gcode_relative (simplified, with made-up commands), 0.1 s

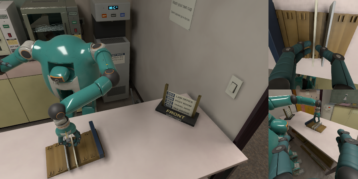R 276 -283 323, 41 86 -31, 91 -42 3, 126, tips 0 -75 146, 12 74 147, -12 74 147. L 540 171 80, -3 8 -100, 44 -90 -9, 11, tips 0 14 145, 12 -14 147, -12 -13 146. Base. Camera 1062 475 842, -80 0 -61, -3 100 4

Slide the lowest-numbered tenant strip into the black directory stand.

T2 G91 G1 X0.2 Y0.2 Z-8.3
